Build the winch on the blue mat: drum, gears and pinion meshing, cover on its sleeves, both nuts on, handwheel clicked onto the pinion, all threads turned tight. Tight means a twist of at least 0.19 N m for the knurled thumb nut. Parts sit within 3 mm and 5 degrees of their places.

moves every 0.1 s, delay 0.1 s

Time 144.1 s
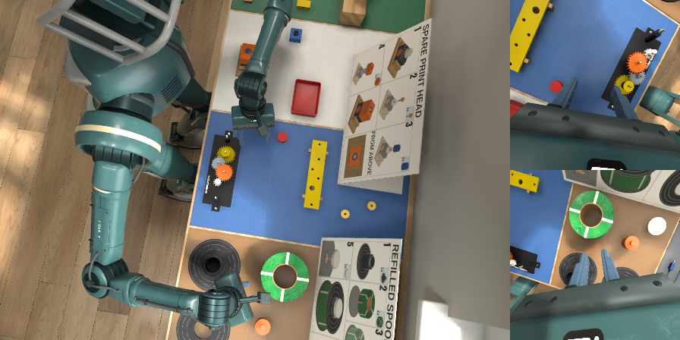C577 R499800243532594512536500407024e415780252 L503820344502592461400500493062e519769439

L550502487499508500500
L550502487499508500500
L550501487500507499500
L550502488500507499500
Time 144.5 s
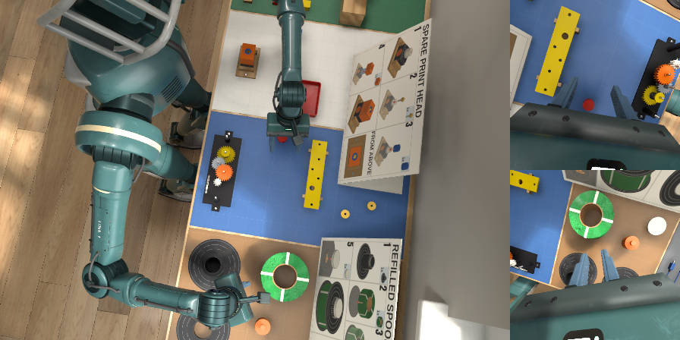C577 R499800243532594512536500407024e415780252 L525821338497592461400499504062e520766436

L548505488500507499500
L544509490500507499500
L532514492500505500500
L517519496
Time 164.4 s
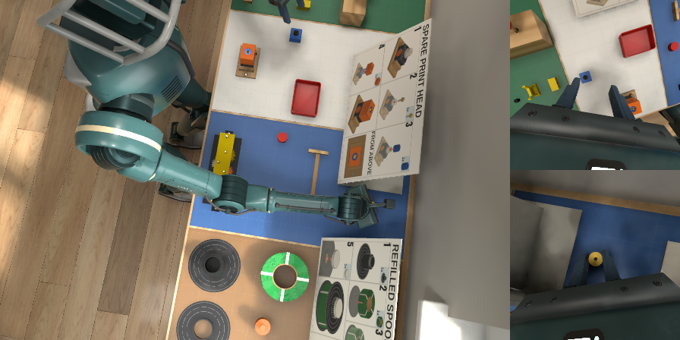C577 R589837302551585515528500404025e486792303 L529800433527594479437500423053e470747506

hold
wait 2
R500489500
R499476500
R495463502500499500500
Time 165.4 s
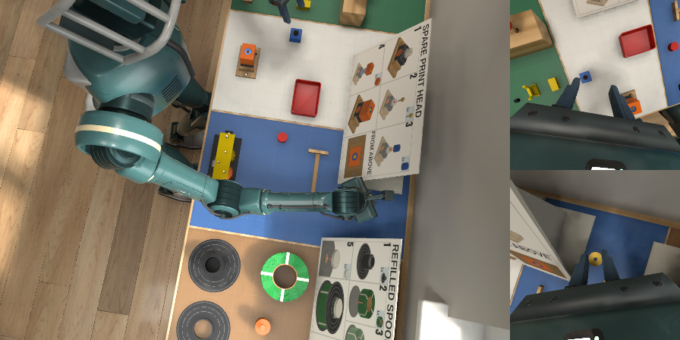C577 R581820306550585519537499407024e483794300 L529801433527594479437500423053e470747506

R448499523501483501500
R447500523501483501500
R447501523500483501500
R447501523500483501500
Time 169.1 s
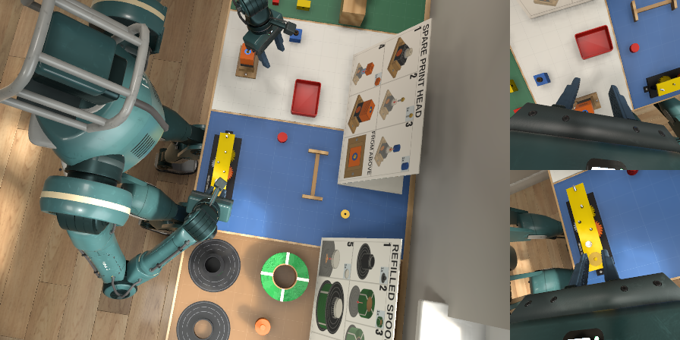C577 R476820308512585552597500477024e414813248 L514800398527594479437501422053e455747471

B497488500
B499494500
hold
hold
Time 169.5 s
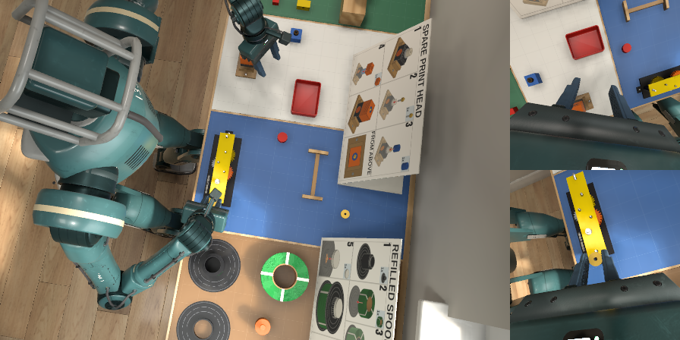C577 R473820303512585552597500477024e412813243 L511800393527594479437501422053e453747466

R500500500
hold
hold
R500500501
R500502502
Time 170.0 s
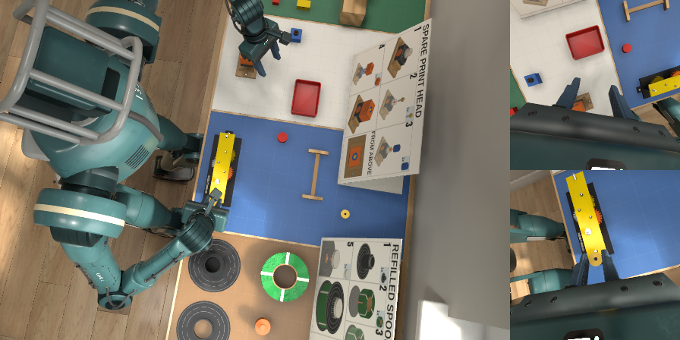C577 R473820303512585551597500477024e412813243 L512800393527594479437500422053e453747466

R501503504
R501503505
R501503505
R501503504
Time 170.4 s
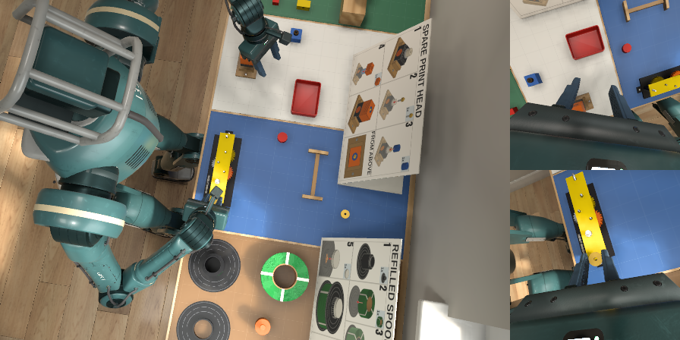C577 R474821305512585551597500477024e412814244 L512800393527594479437500422053e453747466

R501503504
R501503505
R501503505
R501504503
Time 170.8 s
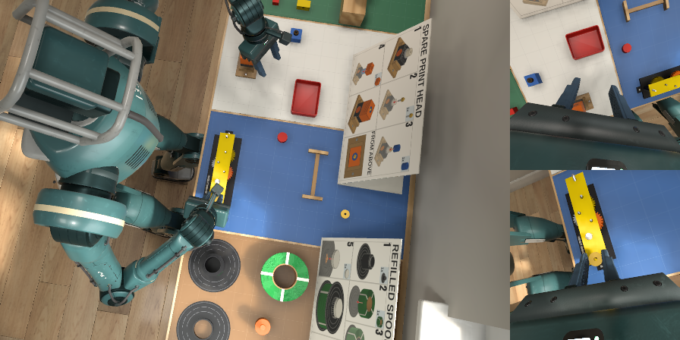C577 R474822307512585552597500477024e412814245 L512800393527594479437500422053e453747466

R501505501
R500506500
R500506500
R500506500
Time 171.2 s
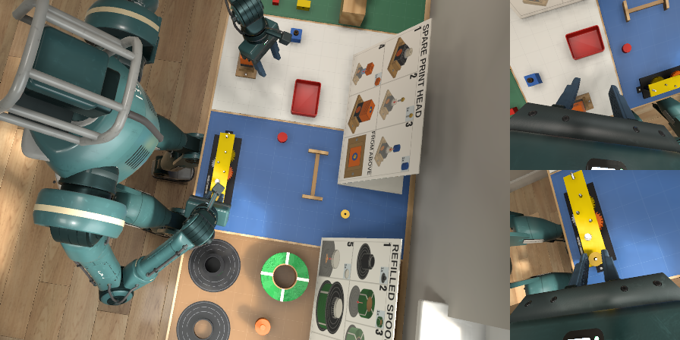C577 R474825307512585552597500477024e411815246 L512800393527594479437500422053e453747466

R500505500
R500500500
hold
hold
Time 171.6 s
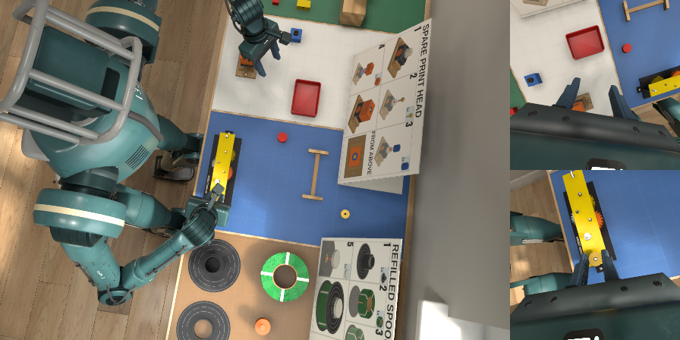C577 R475825307512585552597500477024e411814246 L512801393527594479437500422053e453747466

hold
hold
R500500500500500500510
R500500500500500500509
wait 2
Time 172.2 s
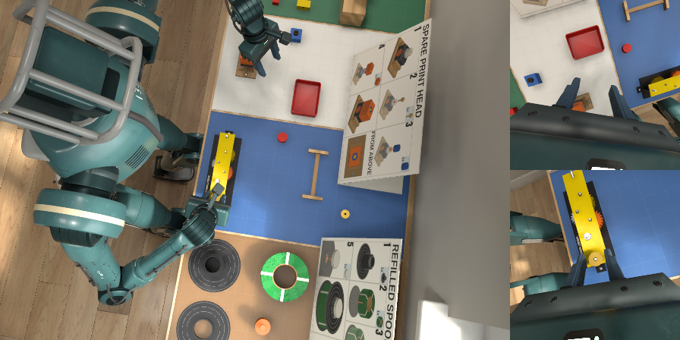C577 R475825307512585552597500477033e411814246 L512800393527594479437500422053e453747466

R500500500499500501500
R500501500492500502500
R500502499486500503500
R500502499482500504500
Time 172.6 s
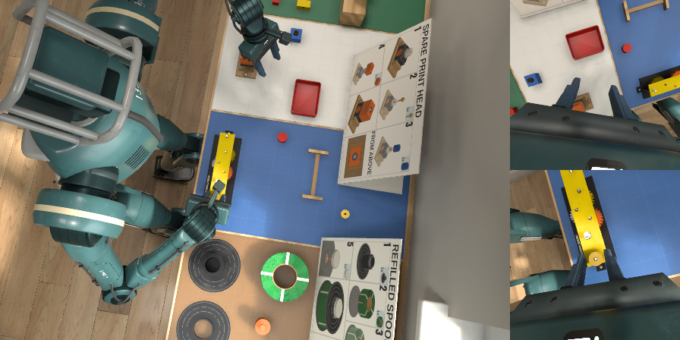C577 R475826307511589545597500477033e413815246 L512800393527594479437500422053e453747466

R500502499481500505500
R500501499482500505500e537494504
R500501500482499504500e546481487
R500502498482499504500e554468478
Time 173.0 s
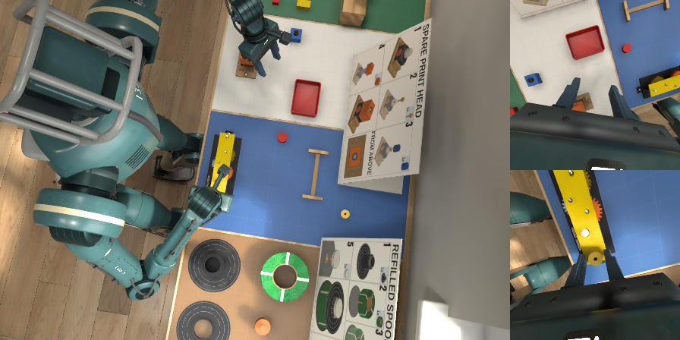C577 R474826307504598520597500477033e428814249 L512800393527594479437500422053e453747466

R500503497483496504500e552465481
R500502498489478502500e538470486
R500500500496458500500e530466481
R500499500500447500500e528458476
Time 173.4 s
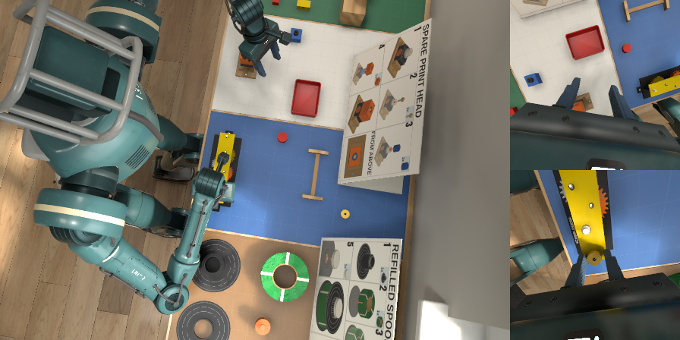C577 R474827306500600499600500499033e448801242 L512801393527594479437500422053e453747466

R500499500501445501500e526457479
R500499500501445501500
R500499500501445501500
R499500500501445501500e508483495
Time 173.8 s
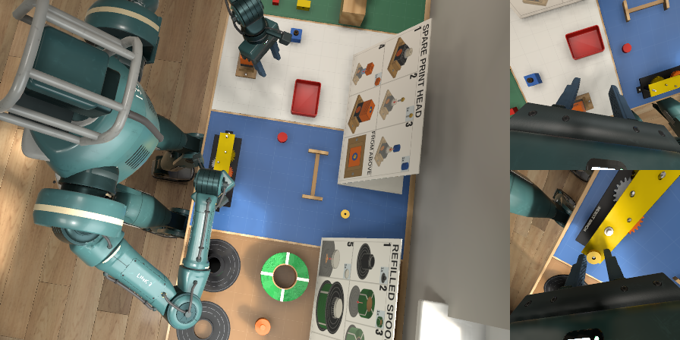C577 R474827306500600499570500572033e458785234 L512801393527594479437500422053e453747466

R500500501501445501500
R500500501500445500500
R500500500500445500500
R500500500500445500500
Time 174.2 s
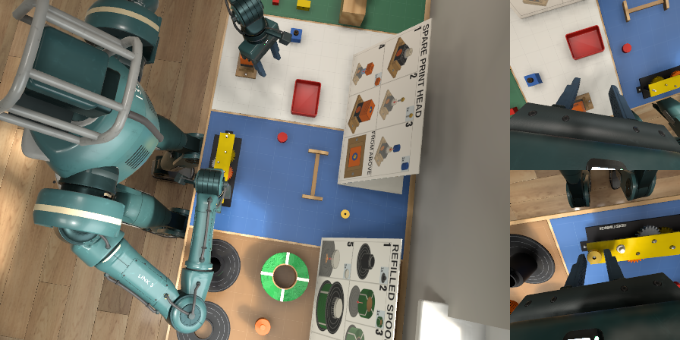C577 R474827306500600500495500600033e462778233 L512800393527594479437500422053e453747466

R500500500500445500500
R500500500500445500500e507484499
R500500500500445501500
R500499500500445501500
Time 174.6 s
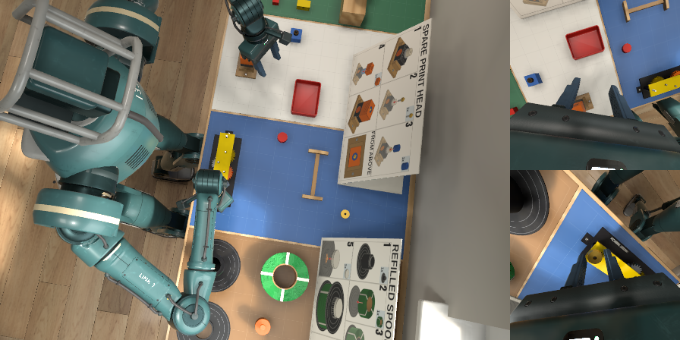C577 R474827306500600500424500565033e464772232 L512800393527594479437500422053e453747466

R500500500500445500500e503494500
R500500500500445500500
R500500500500445500500
R501499500500445500500
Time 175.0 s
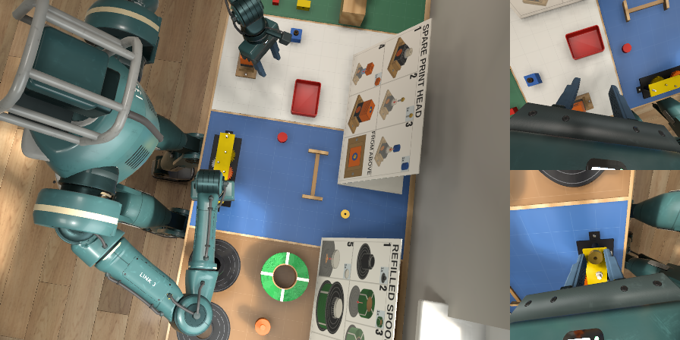C577 R474827306500600500401500489033e466768232 L512800393527594479437500422053e453747466

R500500500500445500500
R500500501500445500500
R500500500500445500500
R500500500500445501500e505486500
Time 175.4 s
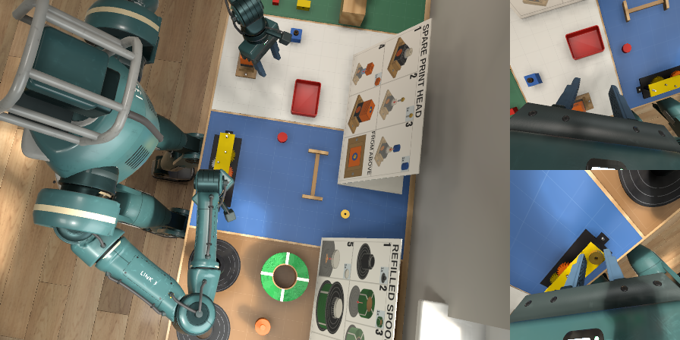C577 R474827306500600500440500420033e468763232 L512800393527594479437500422053e453747466

R500500500500445500500
R500500500500445500500
R500500500500449500500
R500500500500467500500
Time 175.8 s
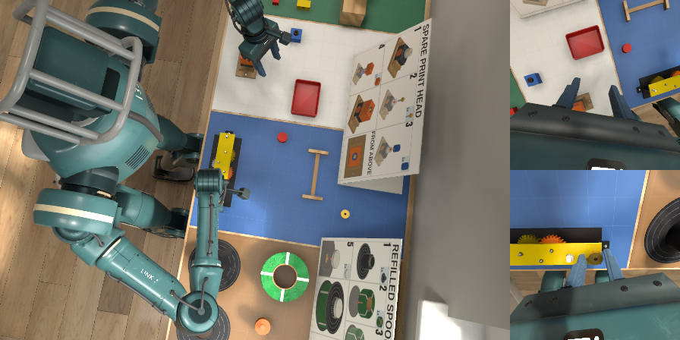C577 R474827306500600500516500401033e470758233 L512800393527594479437500422053e453747466

hold
hold
R500500500500500500482
hold
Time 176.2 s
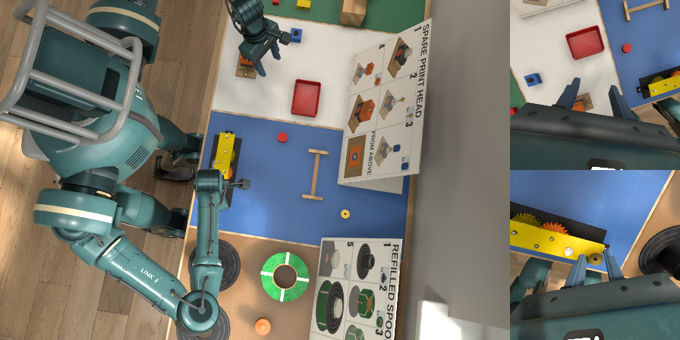C577 R474827306500600500535500406033e471756233 L512800393527594479437500422053e453747466

hold
hold
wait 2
R500500500500522500500
R500500500500545500500e497508498
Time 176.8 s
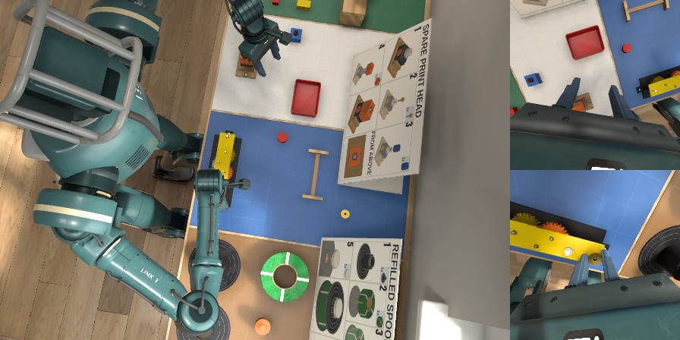C577 R474827306500600500535500406024e471756233 L512800393527594479437500422053e453747466

R500500500500554500500
R500500501500553500500
R500500501500554500500
R500500501500554500500
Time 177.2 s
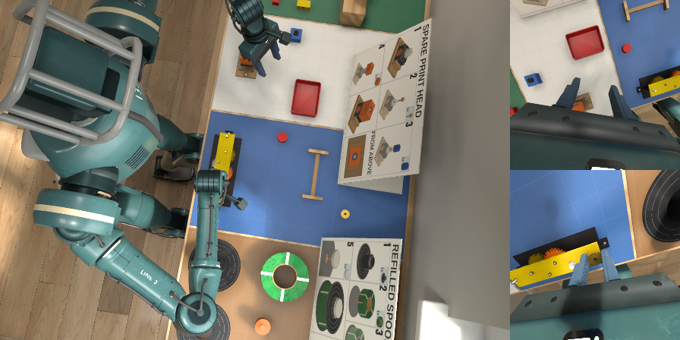C577 R474827306500600499466499406024e469760232 L512800393527594479437500422053e453747466

R500500501500554500500e496510499
R500500502500554500500
R500500502500554500500
R501500502500553499500
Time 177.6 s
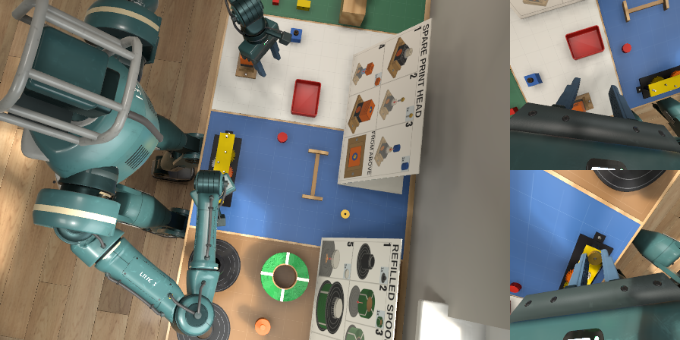C577 R474827306500600499409499459024e467765232 L512800393527594479437501422053e453746466

R501500502501553499500
R501500502501554499500
R502500502501554499500e496510501
R502500502500554499500
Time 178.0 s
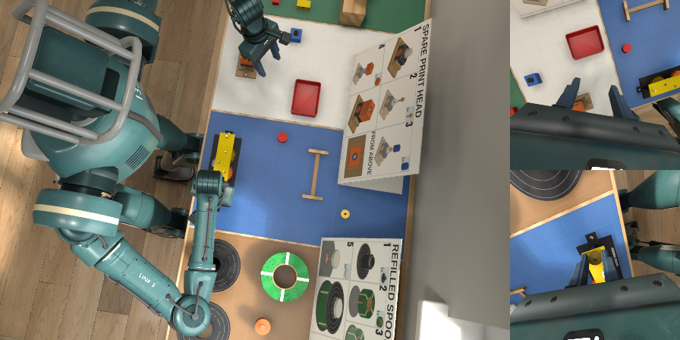C577 R474827306499600499407500537024e465771232 L511800393527594479437500422053e453746466

R502500502500554499500
R502500502500554499500
R503500502500554499500
R503500501500551499500
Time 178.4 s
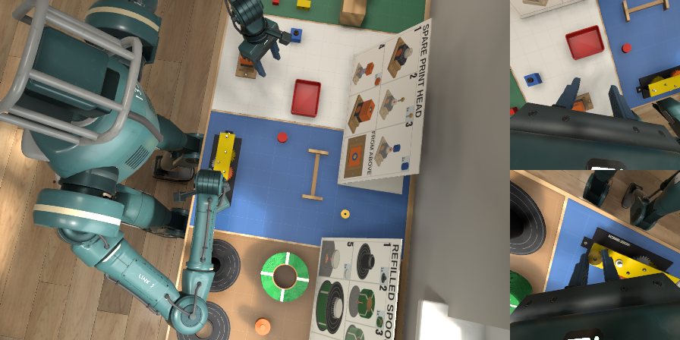C577 R474827306499600499461500592024e462777232 L511800393527594479437500422053e453747466

R503500501500539498500
R503500501500526498500
R503500501500519499500
R503500500500518499500
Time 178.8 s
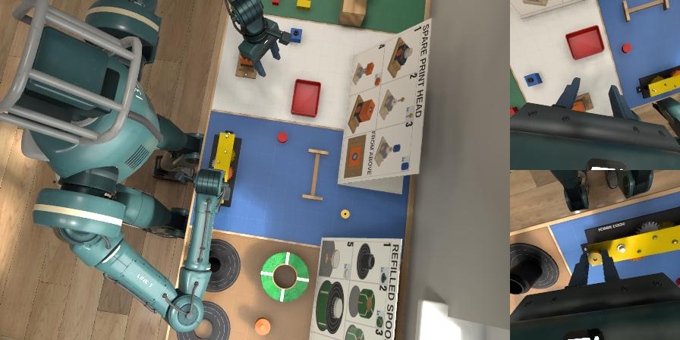C577 R474827306499600500519500598024e460782233 L511800393527594479437500422053e453747466

R503500500500518499500e499502501
R503500500500520499500
R503500500499532499500
R502500500499546499500e498505502
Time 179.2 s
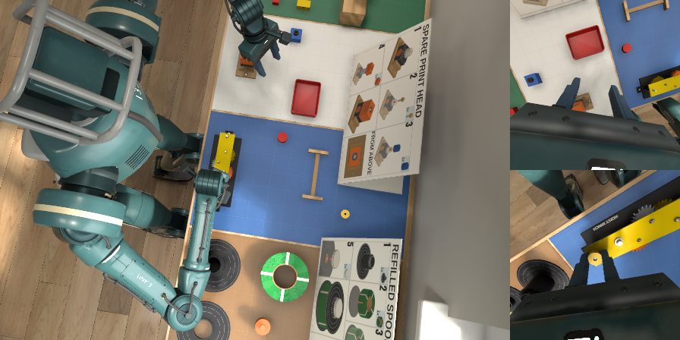C577 R474827306499600500545500589024e459783233 L511800393527594479437500422053e453747466

R502500500499553499500e499502501
R502500500499550499500
R502500499500532499500
hold
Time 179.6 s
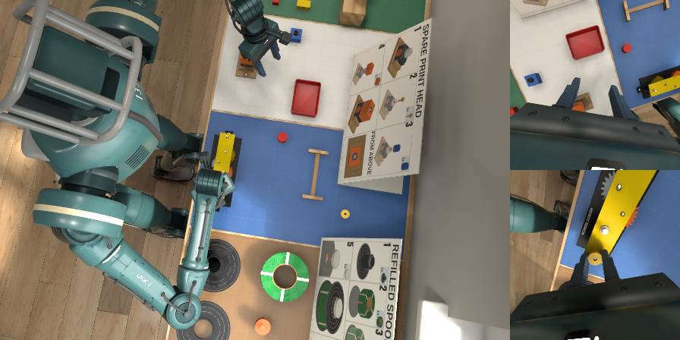C577 R474827306499600500592501539024e457786235 L512800393527594479437500422053e453747466

hold
hold
R501500499499500500510
R501500499499500500509
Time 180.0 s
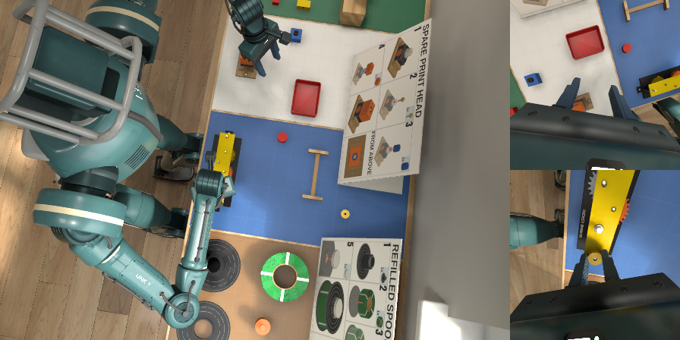C577 R474827306499600500596501529024e457787235 L511800393527594479437500422053e453747466

hold
hold
R500500500500487499500
R500500500501465500500
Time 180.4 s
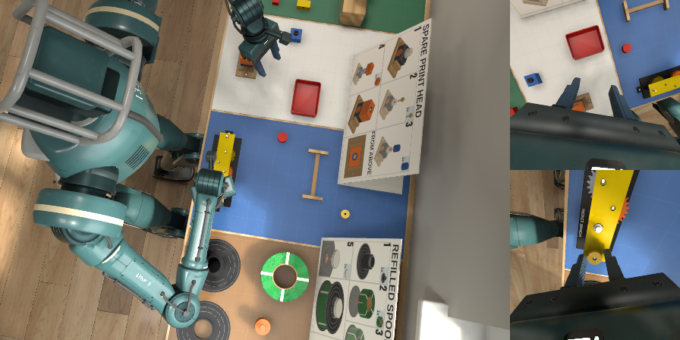C577 R474827306500600500595501530033e457787235 L512800393527594479437500422053e453747466

R501500500501450500500e509483495
R501500500500444500500
R500500500500443500500
R499500500500444500500
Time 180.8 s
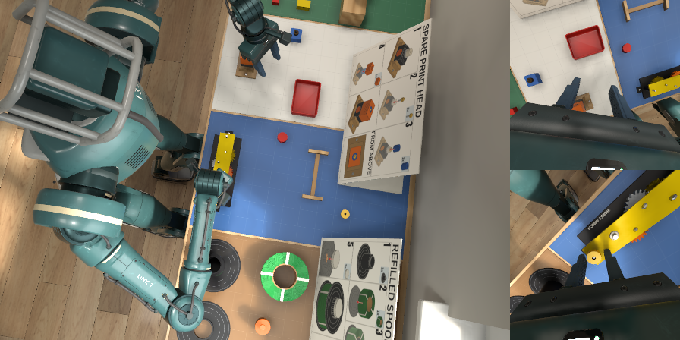C577 R474828306500600500551500586033e460781233 L512801393527594479437500422053e453747466

R500500500500444500500
R500500500500444500500e508483497
R500500500500444501500
R500499500500444501500
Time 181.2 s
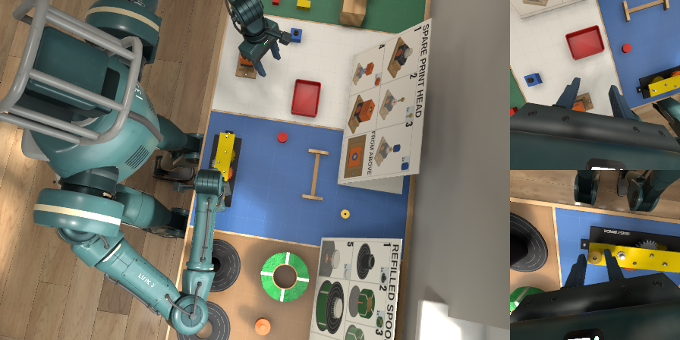C577 R474828306500600500470500595033e463775232 L512800393527594479437500422053e453747466

R500499500500444500500
R501500500500444500500
R500500500500444500500
R500500500500443500500
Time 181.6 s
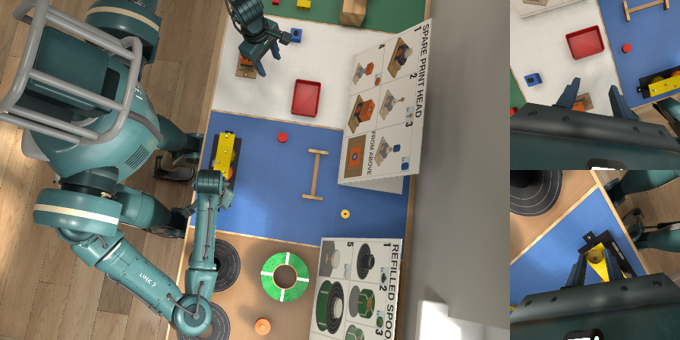C577 R474827306500600500410500543033e466769232 L512800393527594479437500422053e453747466

R500500500500443500500e507484501
R500500500500444500500
R500500500500444500500
R500500500500444500500
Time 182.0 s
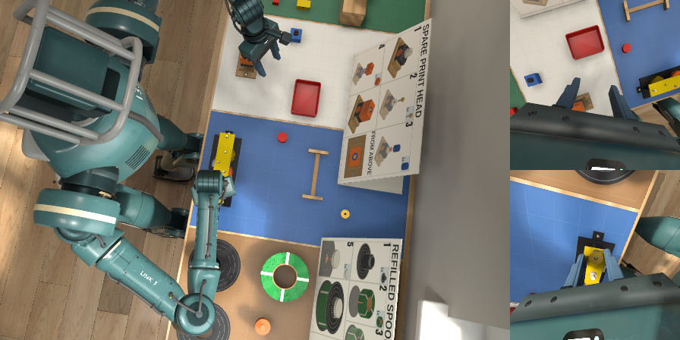C577 R474828306500600500408500461033e468763232 L512801393527594479437500422053e453747466

R500500500500444500500
R500500500500444500500
R500500500500444500500
R500499500500444500500e505485503
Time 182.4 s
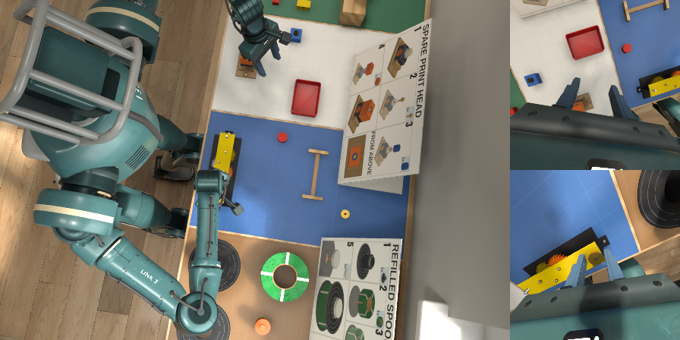C577 R474828306500600500467500406033e470759232 L512800393527594479437500422053e453747466

R500500500500444500500
R500500500500443500500
R500500500500443500500
R500499500500444500500
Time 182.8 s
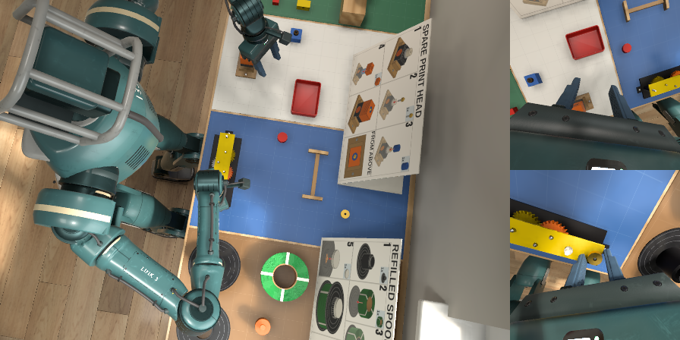C577 R474828306500600500548500412033e472753234 L512800393527594479437500422053e453747466

R500500500499457500500
R501500501500478500500
hold
hold
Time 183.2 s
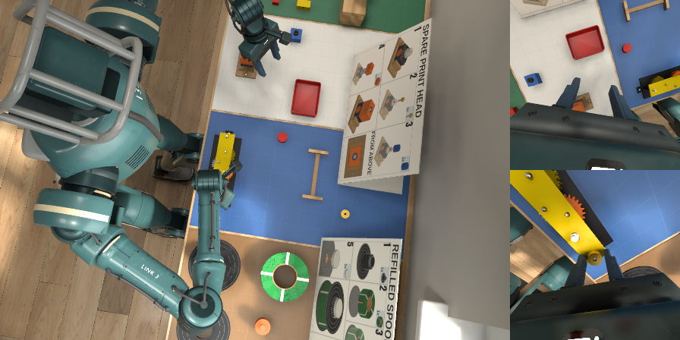C577 R474828306500600500584500446033e473750235 L512801393527594479437500422053e453747466

R500500499500501500482
hold
hold
hold
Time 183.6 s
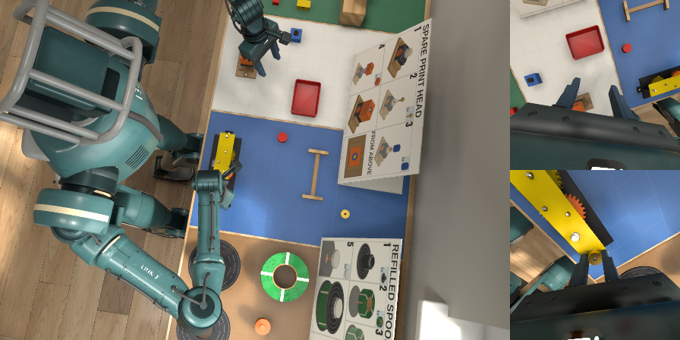C577 R474828306500600500584500446024e473750235 L511800393527594479437500422053e453747466

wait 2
R501500499499523500500
R501500499499546500500
R501500499500556500500
R500500500500556499500e497509497
